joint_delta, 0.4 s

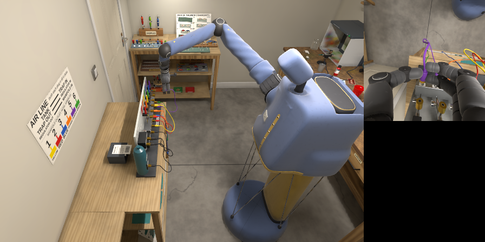R joints 127 53 -131 97 -81 17 33, 756 -512 1030, -2 -7 -100, -8 99 -7, 4, tips 0 -15 157, 15 10 160, -15 12 160. Torso joints 651. Base. Camera 656 935 2076, -1 -73 -69, -100 1 0

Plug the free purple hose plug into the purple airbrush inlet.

R492483497471511506489496t500516490i500485491m500485491 B500500500
